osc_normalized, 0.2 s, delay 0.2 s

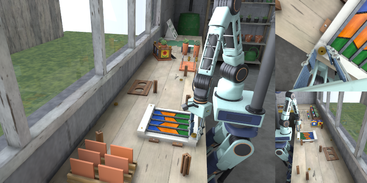R 192 259 64, 1 0 -100, 78 -62 0, 37. Base. Camera 243 1169 708, 24 -87 -43, -96 -27 1

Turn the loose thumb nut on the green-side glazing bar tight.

[0.001, 0.000, -0.003, 0.003, -0.001, -0.379, 0.72, 0.000, 0.000, 0.000]
